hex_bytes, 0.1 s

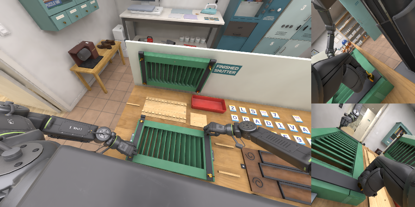R 306 625 212, -29 96 0, -86 -26 44, 0, tips 18 37 68, 15 37 103, 5 36 62, -8 34 56, -19 32 50. L -125 625 95, 25 97 -8, -89 26 37, 0, tips 18 -37 68, 15 -36 103, 5 -37 62, -9 -34 56, -19 -32 51. Base. Camera 689, 0 82 57, 100 0 0

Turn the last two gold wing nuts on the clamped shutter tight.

7B97CB7E5800800800FFF8008008007FC80F7FF8008008008008008008008008008498337F0800800800FFF8008008007FD7EE808800800800800800800800800800800800800
